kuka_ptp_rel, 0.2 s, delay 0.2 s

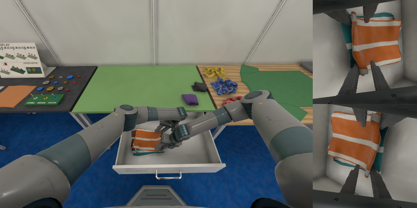R joints 72 27 -128 107 47 -25 102, 433 -18 681, -1 50 -87, 2 -86 -50, 32. L joints 60 -9 -103 55 59 -97 -106, 558 -16 681, 0 50 -87, -1 87 50, 32. Torso joints 744. Base. Head 0 48. Camera 135 -1 1467, 67 0 -75, 0 -100 0

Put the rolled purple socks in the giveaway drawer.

R: PTP_REL {A1 0.33, A2 0.62, A3 0.08, A4 0.84, A5 -0.01, A6 -1.07, A7 0.40}
L: PTP_REL {A1 0.14, A2 -0.42, A3 0.37, A4 -0.25, A5 0.14, A6 0.08, A7 -0.08}
